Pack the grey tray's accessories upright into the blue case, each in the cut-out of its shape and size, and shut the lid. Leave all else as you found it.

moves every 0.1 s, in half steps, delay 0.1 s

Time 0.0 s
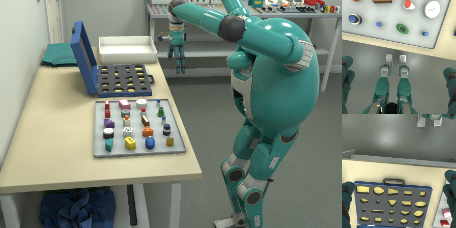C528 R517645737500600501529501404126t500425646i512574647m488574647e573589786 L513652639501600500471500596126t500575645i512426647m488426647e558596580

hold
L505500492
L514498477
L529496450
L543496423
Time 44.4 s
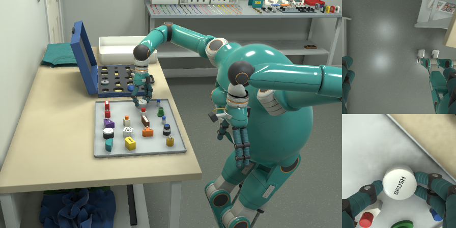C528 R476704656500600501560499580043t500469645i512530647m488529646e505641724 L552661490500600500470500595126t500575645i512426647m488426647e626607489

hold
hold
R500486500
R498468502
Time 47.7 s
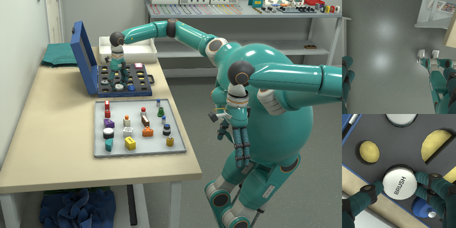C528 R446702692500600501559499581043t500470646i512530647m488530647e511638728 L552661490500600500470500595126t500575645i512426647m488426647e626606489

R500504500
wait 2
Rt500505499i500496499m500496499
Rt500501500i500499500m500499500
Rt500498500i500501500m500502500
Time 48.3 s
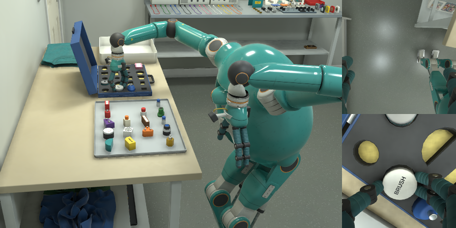C528 R446703692500600501559499581043t500470646i512530647m488530647e511638728 L552661490500600500470500595126t500575645i512426647m488426647e626606489

Rt500497500i500503500m500503500
Rt500496500i500504500m500504500
Rt500495500i500505500m500505500
Ri500503500m500503500
hold
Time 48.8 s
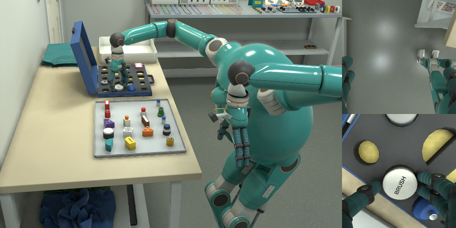C528 R446703692500600501559499581055t500463646i512536647m488535647e511638728 L552661490500600500470500595126t500575645i512426647m488426647e626606489

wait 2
R500490498
R500476498
R501460480500494500500
R500450446500486500500
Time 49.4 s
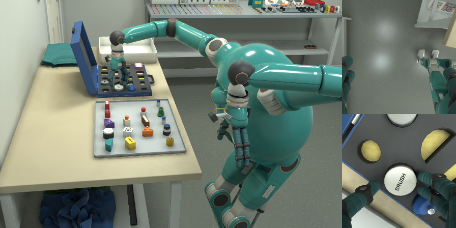C528 R446700691500600501559499581055t500463646i512536647m488535647e511638728 L552661490500600500470500595126t500575645i512426647m488426647e626606489

R500456410500468500500
R500474386500444500500
R502488374500428500500
R503496367502422500500
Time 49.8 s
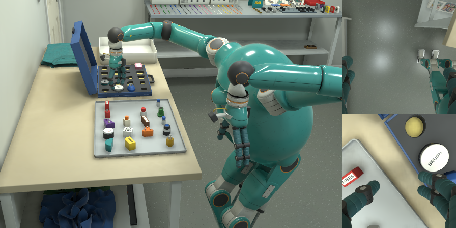C528 R446692667499600501524499597055t500463646i512536647m488535647e500641718 L552661490500600500470500595126t500575645i512426647m488426647e626606489

R503500367502420500500
R501502368500420500500
R501502370498422500500e452510409
R503502369500422500500
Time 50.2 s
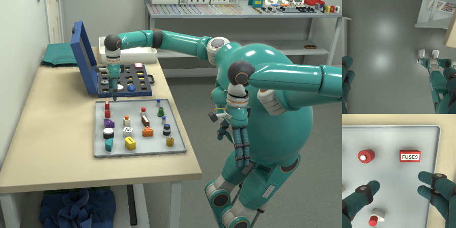C528 R446692639499600501466499594055t500463646i512536647m488535647e488645700 L552661490500600500470500595126t500575645i512426647m488426647e626606489

R501500370500422500500
R501500368500420500500
R501500370498422500500
R501500372498424500500
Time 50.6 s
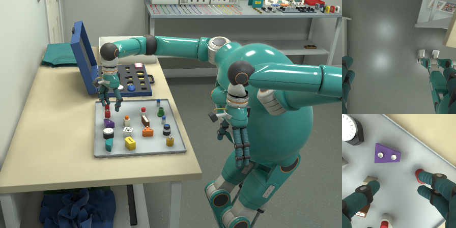C528 R447692611500600501419499559055t500463646i512536647m488535647e482646675 L552661490500600500470500595126t500575645i512426647m488426647e626606489

R502502382500438500500
R503504398500460502500
R501510426498478502500
R499516458
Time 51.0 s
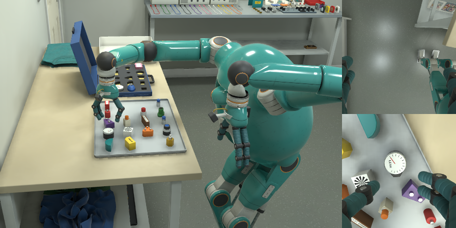C528 R447693589500600501404499529055t500463646i512536647m488535647e482645654 L552661490500600500470500595126t500575645i512426647m488426647e626606489

R499516482
R500508494500500500500
hold
hold
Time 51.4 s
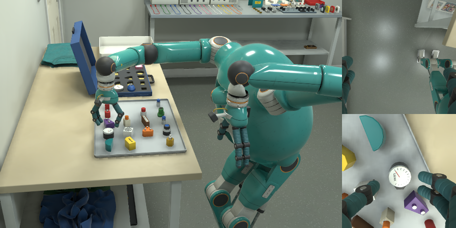C528 R447695586500600501404499528055t500463646i512536647m488535647e483646651 L552661490500600500470500595126t500575645i512426647m488426647e626606489

R500510500
R502522502
R502536502
R500542502500502500500
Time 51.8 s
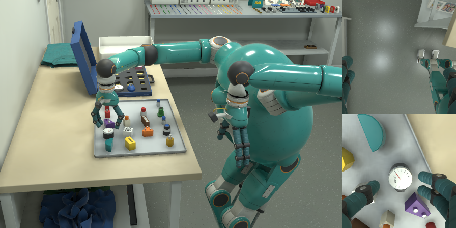C528 R447699587499600501404499528055t500463646i512536647m488535647e482648652 L552661490500600500470500595126t500575645i512426647m488426647e626606489

R500536500
R502524500
R502512500
hold
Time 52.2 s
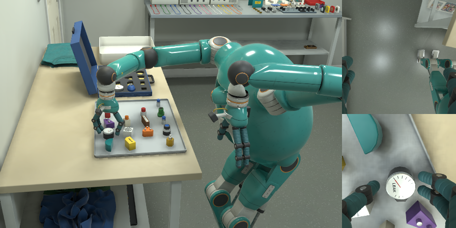C528 R448705587500600501404499529055t500463646i512536647m488535647e483651652 L552661490500600500470500595126t500575645i512426647m488426647e626606489

hold
Rt500504500i500496500m500496500
Rt500505500i500495500m500495500
Rt500505500i500495500m500495500
Rt500505500i500495500m500495500
Rt500505500i500495500m500495500
